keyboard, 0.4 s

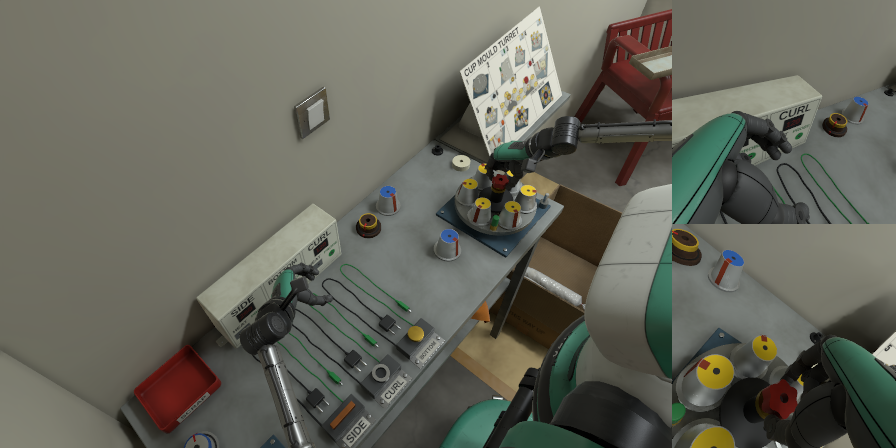R 336 878 809, -1 100 -1, -70 0 71, 20, tips 15 23 124, 15 71 125, 7 45 63, -10 42 56, -22 42 51. L -119 837 503, 61 71 35, 50 0 -87, 54, tips 15 -12 125, 24 -81 126, 7 -81 125, -10 -40 66, -22 -39 59. Base. Camera 1000, -8 78 62, 100 10 0

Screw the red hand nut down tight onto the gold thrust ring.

R> a1 r1 w1 e39 x15
